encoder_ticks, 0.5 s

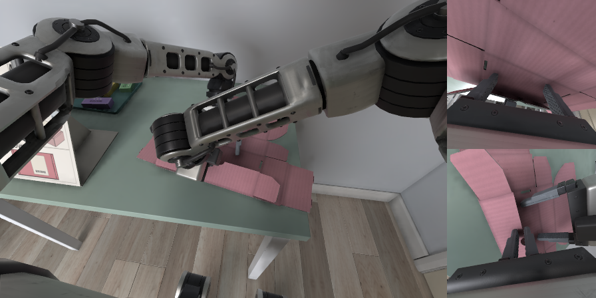R joints 97 -14 -115 91 -112 77 30, 399 110 42, 51 -7 -86, 85 -12 51, 13. L joints 88 13 -115 55 -54 90 -138, 454 103 18, -50 -6 -86, 12 -99 0, 95. Torso joints 325. Base. Head 12 50. Camera 111 15 435, 63 13 -76, 21 -98 0
3154,1885,741,3085,773,2922,2393,13,3048,2200,735,2677,1430,3071,482,95,325,0,0,2048,2185,2617

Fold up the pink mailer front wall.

3130,1885,718,3056,760,2896,2380,14,3037,2198,733,2673,1434,3073,478,95,323,0,0,2048,2185,2616
